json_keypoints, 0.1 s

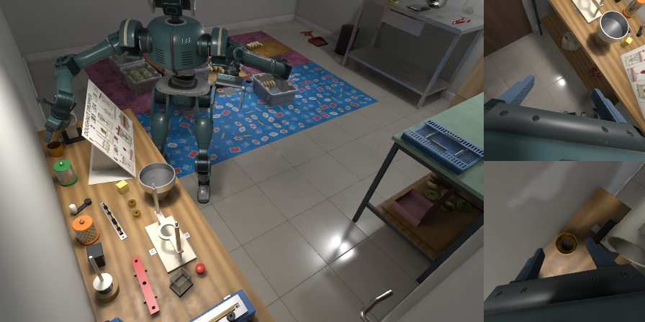R 494 -469 905, 0 -50 -86, -100 1 -1, 80. L 400 272 1067, 53 -10 -84, -19 -98 -1, 110. Base. Camera 1528 308 1790, -73 4 -68, -3 100 8
{"right": {"points": [493.8, -408.4, 1008.4, 543.6, -469.5, 905.0, 443.6, -468.1, 904.5]}, "left": {"points": [336.7, 283.7, 1168.0, 387.8, 208.3, 1066.3, 412.4, 335.9, 1067.2]}, "base": [0.0, 0.0, 0.000]}

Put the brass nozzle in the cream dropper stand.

{"right": {"points": [493.6, -415.4, 987.4, 543.4, -476.4, 884.0, 443.4, -475.3, 883.5]}, "left": {"points": [336.7, 283.6, 1168.0, 387.8, 208.2, 1066.3, 412.4, 335.9, 1067.2]}}
